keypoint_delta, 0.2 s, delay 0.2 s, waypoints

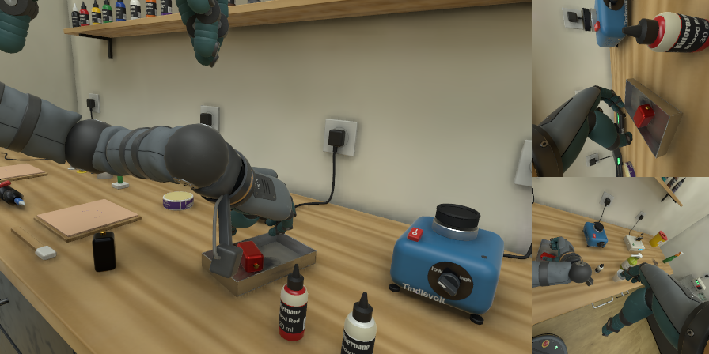R -98 -24 225, 0 100 0, 99 0 13, 96, tips 15 -12 123, 21 106 124, 4 106 125, -13 107 122, -28 104 102. L -10 216 482, -24 69 68, -94 0 -34, 51, tips 14 -14 124, 24 -80 125, 6 -80 125, -10 -40 66, -21 -39 60. Camera 286, 1 27 96, 100 -5 0

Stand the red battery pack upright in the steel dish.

R500500499499500501499500501 L500529502508501501491502495t501494500i500505500m500505500r500500500l500501500
